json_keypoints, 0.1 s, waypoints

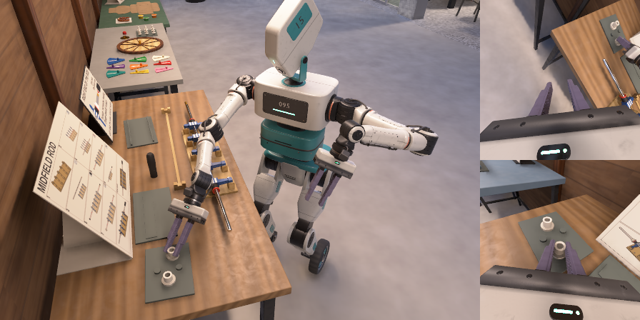R 826 -71 33, 82 6 -57, 8 -100 0, 26. L 477 282 155, 43 -22 -88, 33 -86 38, 40. Base. Camera 1393 564 994, -69 -43 -59, -52 85 -2
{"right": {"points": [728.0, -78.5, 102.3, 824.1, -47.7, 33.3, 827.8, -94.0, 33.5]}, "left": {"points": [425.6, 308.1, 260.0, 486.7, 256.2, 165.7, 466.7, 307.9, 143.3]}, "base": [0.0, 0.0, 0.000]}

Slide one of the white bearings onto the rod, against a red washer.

{"right": {"points": [727.9, -79.4, 122.0, 825.1, -60.7, 53.4, 826.8, -80.9, 53.4]}, "left": {"points": [425.3, 307.5, 260.0, 486.4, 255.6, 165.8, 466.4, 307.3, 143.4]}, "base": [0.0, 0.0, 0.001]}
